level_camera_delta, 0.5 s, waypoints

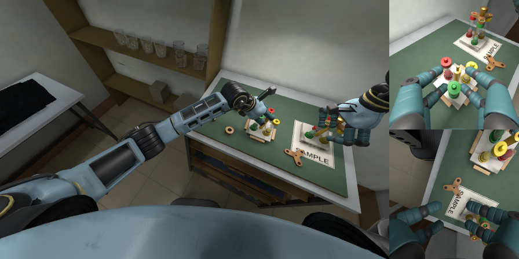R 437 370 217, -1 100 -5, 5 5 100, 35, tips 19 -26 110, 19 25 110, -19 25 110, -19 -26 110. L 287 418 343, 75 63 18, 23 0 -97, 39, tips 19 28 131, 19 -27 131, -19 -18 131, -19 18 131. Base. Camera 552, 0 84 54, 100 0 0

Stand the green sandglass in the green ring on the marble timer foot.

R500542500500500500501t500500500i500500500m500500500r500499501 L498492500500499500507t500505500i500495500m500495500r500505500 B500500500
